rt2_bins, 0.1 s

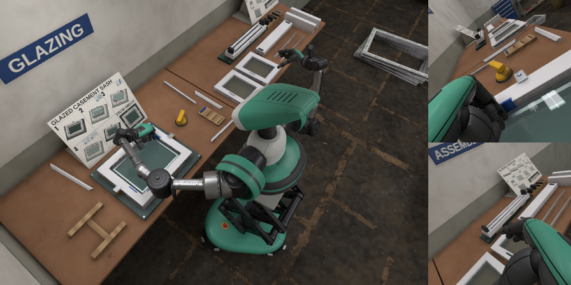R 253 -527 303, 78 35 -52, 41 -91 0, 96, tips 15 -12 123, 21 106 124, 4 106 125, -13 107 122, -28 104 102. L 582 148 66, -10 -27 -96, 1 96 -27, 0, tips 21 -44 81, 17 -47 124, 6 -44 74, -10 -41 66, -22 -39 60. Base. Camera -78 657 1263, 27 -47 -84, -82 -57 5

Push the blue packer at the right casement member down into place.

0 128 128 128 128 128 128 0 128 128 128 128 128 128 128 128 128 128 128 128 128 128 128 128 128 127 117 129 128 255 128 128 128 128 128 128 128 128 128 128 128 128 128 128 128 128 128 128
